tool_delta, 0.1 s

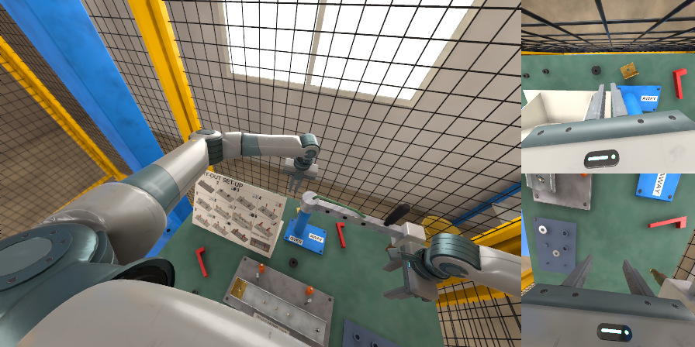R 414 655 126, -1 100 0, 40 0 92, 72. L 148 638 489, -6 100 4, 96 7 -27, 14. Base. Camera 1668, 0 73 68, 100 0 0

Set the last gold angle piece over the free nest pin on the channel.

R500500500 L503524556497502542500 B500500500
